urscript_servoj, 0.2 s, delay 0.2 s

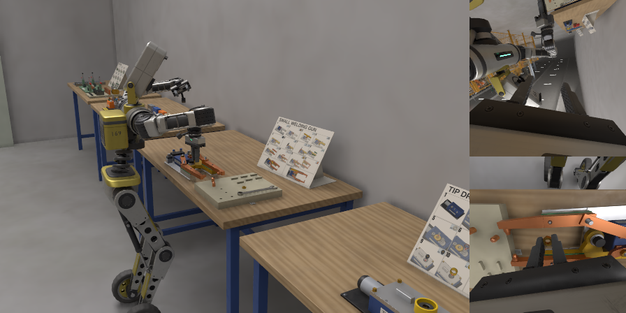R joints 110 46 -111 134 -85 76 -112, 303 -147 961, 0 -1 -100, -30 95 -1, 16. L joints 125 77 -114 100 4 80 74, 354 216 1244, -20 -98 -6, 88 -21 43, 56. Torso joints 418. Base. Camera -375 -2223 1664, 38 88 -30, 92 -39 0
servoj([1.9157, 0.8004, -1.9433, 2.3456, -1.4830, 1.3274, -1.9566]) # right
rq_move(218) # right
servoj([2.1750, 1.3440, -1.9917, 1.7461, 0.0664, 1.3976, 1.2868]) # left
rq_move(125) # left
set_torso([0.418])
set_base([0.000, 0.000, 0.0000])

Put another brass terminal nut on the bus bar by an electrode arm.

servoj([1.8949, 0.5755, -1.8675, 2.3447, -1.4552, 1.3026, -2.2341]) # right
rq_move(254) # right
servoj([2.1761, 1.3436, -1.9909, 1.7452, 0.0670, 1.3977, 1.2890]) # left
set_base([0.000, 0.000, -0.0004])
